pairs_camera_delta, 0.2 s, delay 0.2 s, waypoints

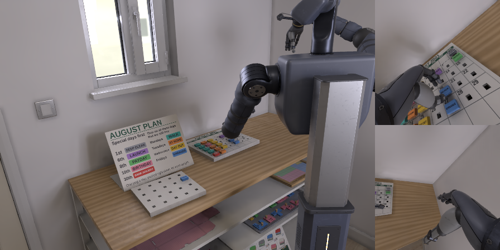R 561 -411 1530, 6 94 34, 6 -34 94, 96, tips 15 -12 123, 21 106 124, 4 106 125, -13 107 122, -28 104 102. L 274 61 1769, 3 92 40, 55 32 -77, 28, tips 15 -26 124, 24 -68 125, 7 -68 125, -10 -43 57, -22 -41 53. Base. Camera 745, -6 -94 -34

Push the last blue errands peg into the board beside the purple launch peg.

R: position x=-1 y=+0 z=+0 | L: position x=-82 y=-22 z=-73 rotation rx=+1.7 ry=+30.8 rz=+11.3 grip=+2 thumb thumb_x=+0 thumb_y=+0 thumb_z=+0 index index_x=+0 index_y=-1 index_z=+0 middle middle_x=+0 middle_y=-1 middle_z=+0 ring ring_x=+0 ring_y=+2 ring_z=+9 little little_x=+1 little_y=+2 little_z=+7 | base forward=+0 left=+0 turn_left=+0.0
